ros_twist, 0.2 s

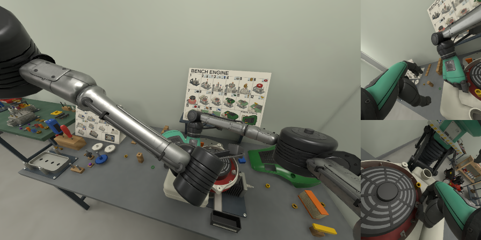R 421 -63 211, 3 -2 -100, -97 22 -4, 0, tips 17 35 106, 19 54 108, 7 43 71, -10 40 63, -21 39 56. L 349 23 384, 31 16 -94, -88 -32 -34, 69, tips 15 -5 124, 24 -89 126, 6 -89 125, -10 -40 66, -21 -39 60. Base. Head 0 35. Camera 95 0 703, 81 0 -59, 0 -100 0

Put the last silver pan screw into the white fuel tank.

right_twist: {linear: {x: 0.000, y: 0.000, z: 0.000}, angular: {x: 0.00, y: 0.00, z: 0.00}}
right_gripper: {position: 0.000}
right_thumb: {thumb_x: 0.000, thumb_y: 0.000, thumb_z: 0.000}
right_index: {index_x: 0.000, index_y: 0.000, index_z: 0.000}
right_middle: {middle_x: 0.000, middle_y: 0.000, middle_z: 0.000}
right_ring: {ring_x: 0.000, ring_y: 0.000, ring_z: 0.000}
right_little: {little_x: 0.000, little_y: 0.000, little_z: 0.000}
left_twist: {linear: {x: 0.000, y: 0.000, z: 0.000}, angular: {x: 0.00, y: 0.00, z: 0.00}}
left_gripper: {position: 0.069}
left_thumb: {thumb_x: 0.000, thumb_y: 0.000, thumb_z: 0.000}
left_index: {index_x: 0.000, index_y: 0.000, index_z: 0.000}
left_middle: {middle_x: 0.000, middle_y: 0.000, middle_z: 0.000}
left_ring: {ring_x: 0.000, ring_y: 0.000, ring_z: 0.000}
left_little: {little_x: 0.000, little_y: 0.000, little_z: 0.000}
cmd_vel: {linear: {x: 0.000, y: 0.000}, angular: {z: 0.00}}
head: {pan: 0.00, tilt: 0.00}
